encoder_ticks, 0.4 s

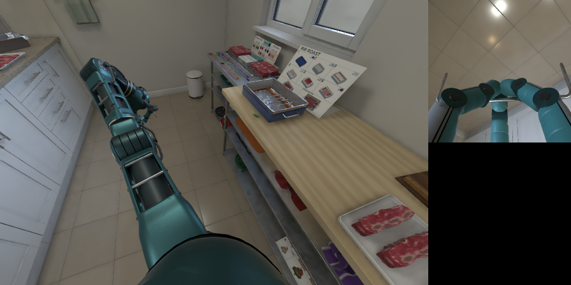R joints -35 79 41 -40 -106 -100, 630 307 149, 14 13 -98, -54 84 3, 0, tips 0 -7 153, 7 4 153, -6 3 154. Torso joints 474. Base. Head 0 47. Camera 107 0 569, 68 0 -73, 0 -100 0
1650,2945,2514,1588,841,907,0,0,-7,153,7,4,153,-6,3,154,474,0,0,2048,2048,2583

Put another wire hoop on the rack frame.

1651,2948,2504,1590,845,910,0,0,0,150,1,1,150,2,-2,149,474,61,0,2041,2047,2584
